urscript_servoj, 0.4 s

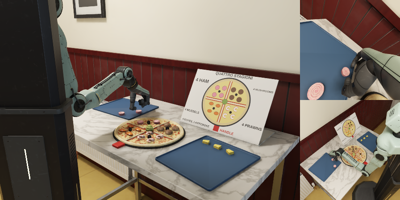R joints 35 7 103 -3 -73 5, 527 -306 891, -1 1 -100, 76 -65 -1, 27, tips 22 24 129, 22 89 130, 8 52 90, -13 49 79. Torso joints 730. Base. Camera -917 -423 1390, 96 4 -29, 3 -100 -1
servoj([0.6163, 0.1155, 1.7923, -0.0564, -1.2742, 0.0886])
rq_move(194)
set_thumb([0.022, 0.024, 0.129])
set_index([0.022, 0.089, 0.130])
set_middle([0.008, 0.052, 0.090])
set_ring([-0.013, 0.049, 0.079])
set_torso([0.730])
set_base([0.000, 0.000, 0.0000])

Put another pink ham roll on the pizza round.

servoj([0.5868, 0.1236, 1.7620, -0.1043, -1.2472, 0.1625])
rq_move(193)
set_thumb([0.022, 0.023, 0.129])
set_middle([0.008, 0.052, 0.089])
set_base([0.000, 0.000, 0.0004])
